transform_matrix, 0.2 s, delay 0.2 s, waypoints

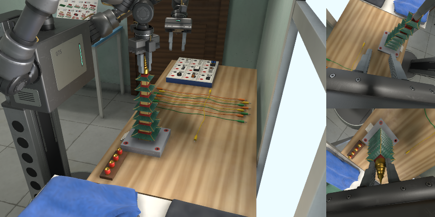R 447 7 343, 0 0 -100, 49 87 0, 24. L 520 198 372, 12 -62 -78, -98 -19 0, 41. Base. Camera 803 -933 762, -25 82 -51, 96 29 1
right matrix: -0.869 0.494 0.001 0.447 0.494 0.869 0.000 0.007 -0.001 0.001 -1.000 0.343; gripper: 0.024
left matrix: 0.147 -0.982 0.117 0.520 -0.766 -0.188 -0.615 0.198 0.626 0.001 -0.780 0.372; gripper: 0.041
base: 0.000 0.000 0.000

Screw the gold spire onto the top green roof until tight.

right matrix: -0.543 0.840 0.001 0.448 0.840 0.543 0.000 0.008 -0.001 0.001 -1.000 0.344; gripper: 0.000
left matrix: 0.148 -0.982 0.117 0.520 -0.766 -0.188 -0.615 0.198 0.626 0.001 -0.780 0.372
base: 0.000 0.000 0.001
